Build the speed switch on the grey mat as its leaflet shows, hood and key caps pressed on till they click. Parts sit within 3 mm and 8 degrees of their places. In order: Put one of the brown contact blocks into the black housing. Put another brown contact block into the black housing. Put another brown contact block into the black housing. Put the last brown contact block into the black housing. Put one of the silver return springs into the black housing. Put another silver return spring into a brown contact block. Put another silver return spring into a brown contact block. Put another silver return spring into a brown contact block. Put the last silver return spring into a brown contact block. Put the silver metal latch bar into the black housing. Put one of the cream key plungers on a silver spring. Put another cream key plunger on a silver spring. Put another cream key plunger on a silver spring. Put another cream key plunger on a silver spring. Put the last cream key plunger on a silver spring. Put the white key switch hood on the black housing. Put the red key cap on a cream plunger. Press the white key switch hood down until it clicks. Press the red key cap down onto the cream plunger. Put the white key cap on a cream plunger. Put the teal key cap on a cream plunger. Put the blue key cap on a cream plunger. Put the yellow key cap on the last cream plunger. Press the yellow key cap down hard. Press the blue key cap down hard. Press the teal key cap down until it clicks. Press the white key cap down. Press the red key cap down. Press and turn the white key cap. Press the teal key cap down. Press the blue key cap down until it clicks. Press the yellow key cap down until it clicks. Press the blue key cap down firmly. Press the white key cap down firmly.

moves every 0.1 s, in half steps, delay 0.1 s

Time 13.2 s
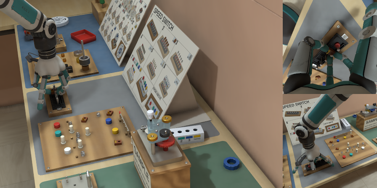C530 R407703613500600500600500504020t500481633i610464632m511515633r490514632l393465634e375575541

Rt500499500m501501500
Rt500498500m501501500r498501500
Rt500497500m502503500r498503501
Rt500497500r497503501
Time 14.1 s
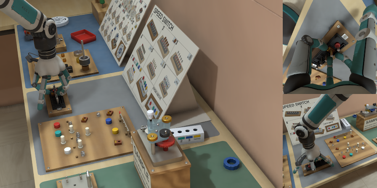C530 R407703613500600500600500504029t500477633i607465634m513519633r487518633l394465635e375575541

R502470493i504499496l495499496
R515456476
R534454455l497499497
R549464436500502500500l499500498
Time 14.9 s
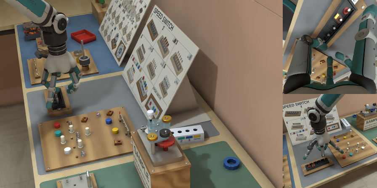C530 R422692595500600501600500501031t500476633i607465634m514519633r486519633l389464631e381562529

R571502408499508498500
R571502408499510498500l499500499
R571502408500510500500
R571502408498508501500
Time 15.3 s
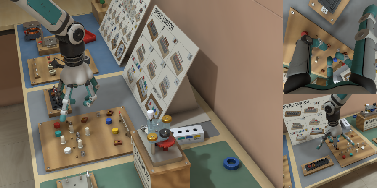C530 R438693575500600501600500494031t500476633i607465634m514519633r486519633l387464629e390559520

R571502408497508499500
R570502410499510498500
R570502410500510500500
R563504416500506500500
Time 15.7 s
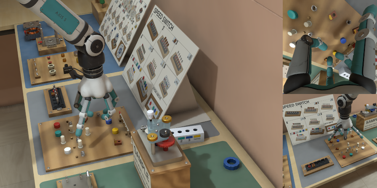C530 R456694552500600501599500486031t500476633i607465634m514519633r486519633l388464629e400559508

R554508428499504498500
R537512450499504498500
R517514475
R505510490
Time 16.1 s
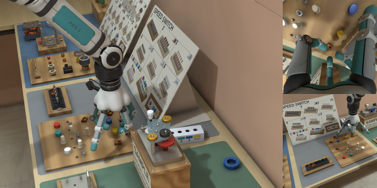C530 R467696539500600501599501483031t500476633i607465634m514519633r486519633l388464629e405561503

hold
hold
hold
R497510499500504500500
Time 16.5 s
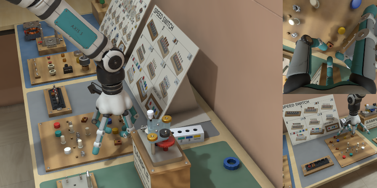C530 R467698538500600500598500483031t500476633i607465634m514519633r486519633l388464629e406562503

R496524499500506500500
R496530501500506500500
R497530499
R499526498
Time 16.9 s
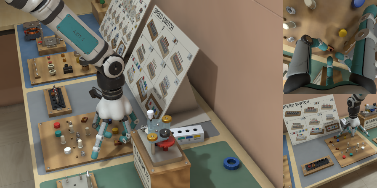C530 R467703539500600500598500479031t500476633i607465634m514519633r486519633l388464629e407564504

R499522496
R497514497
R497508499
hold
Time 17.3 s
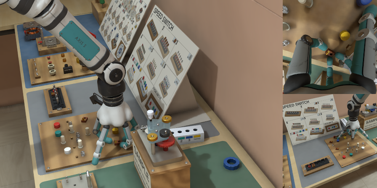C530 R467708539500600500598500479031t500476633i607465634m514519633r486519633l388464629e409568505

Ri505498496
Ri505498495r500501500
Ri505498495
Rt500502500m499499500r501499500
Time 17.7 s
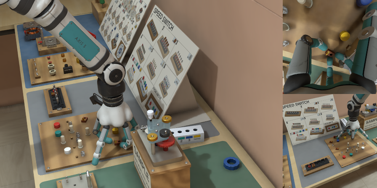C530 R467708539500600500598500479031t500476633i611464631m514519633r486519632l388464629e409568505

R499498496t500505500m497496500r503496500
R499496496
Rt500505500m497496500r503496500
Rt500505500m497496500r503496500
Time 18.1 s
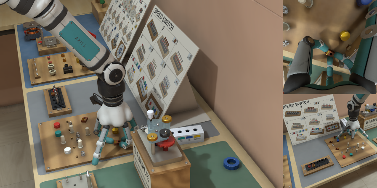C530 R467708539500600500598500479023t500481633i613463629m512516633r489516633l388464629e409568505

Rt500500499m500499500r503496500
Rt500501498i499501501m499498498r501499498l501500501
Rt500502497i495502504m498498497l505501504
Rt500504498i494502505m497498498r501499498l506502505
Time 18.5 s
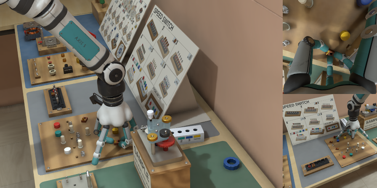C530 R467708539500600500598500479020t500481633i612464630m511514633r490514633l388464630e409568505

Rt500503499m498498499l506502505
R499496498i497501503l505502504
R499486498i496501503l505502504
R497472499i496501503m498497498
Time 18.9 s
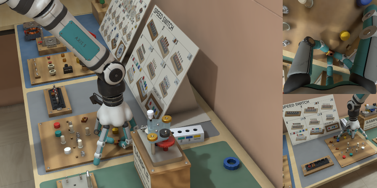C530 R467707539500600500598500479020t500482633i607465634m511515633r490514633l395466635e409568505

R496452508i496501503
R494440521
R487446544
R480462567
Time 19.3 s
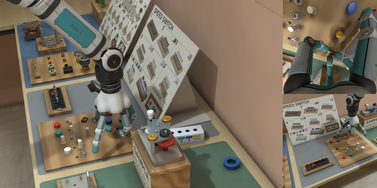C530 R466697542500600500598500479020t500482633i603467637m511515633r490514632l398467638e405562505

R478480587
R474496595
R471504600
R472508602
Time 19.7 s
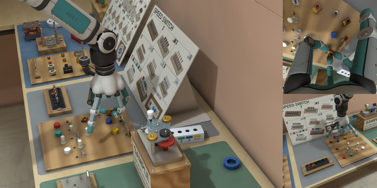C530 R460694565500600500598500479020t500482633i602467638m511515633r490514632l398467638e400565515

R472508602
R472508602
R472508602
R470508602
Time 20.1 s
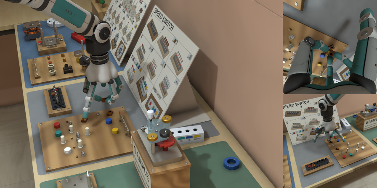C530 R454696586500600500598500479020t500482633i602467638m511515633r490514632l398467638e398572524

R470508602
R472508602
R477510591
R480512576
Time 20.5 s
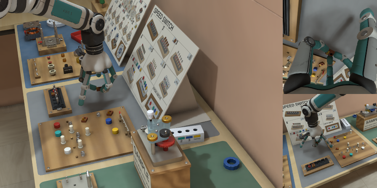C530 R448698609500600500598500479020t500482633i602467638m511515633r490514632l398467638e394587535

R486516547
R490516520
R497508503
R499500498
